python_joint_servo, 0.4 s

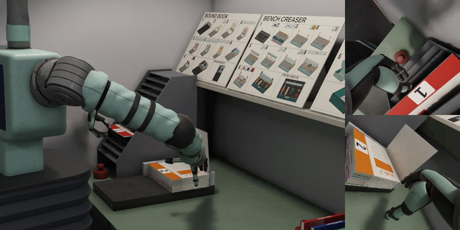R joints 55 34 -76 72 23 -21 63, 586 -68 927, 29 19 -94, 78 52 34, 70, tips 13 -2 105, 18 81 105, 3 81 105. L joints 18 46 -5 97 82 -108 -143, 496 398 1008, 81 -16 -56, 55 -11 83, 12, tips 12 -27 105, 18 -52 106, 4 -51 105. Torso joints 389. Base. Camera -561 -1433 1507, 59 78 -20, 80 -60 0
right.servo_j([0.968, 0.600, -1.335, 1.248, 0.408, -0.361, 1.102])
right.gripper.move(0.070)
right.move_thumb(0.013, -0.002, 0.105)
right.move_index(0.018, 0.081, 0.105)
right.move_middle(0.003, 0.081, 0.105)
left.servo_j([0.311, 0.808, -0.082, 1.701, 1.439, -1.879, -2.489])
left.gripper.move(0.012)
left.move_thumb(0.012, -0.027, 0.105)
left.move_index(0.018, -0.052, 0.106)
left.move_middle(0.004, -0.051, 0.105)
torso.move(0.389)
base.move(0.000, 0.000, 0.000)

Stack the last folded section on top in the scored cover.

right.servo_j([0.968, 0.600, -1.336, 1.247, 0.408, -0.360, 1.102])
right.move_middle(0.003, 0.080, 0.105)
left.servo_j([0.419, 0.771, -0.128, 1.572, 1.403, -1.857, -2.526])
left.move_index(0.018, -0.051, 0.106)
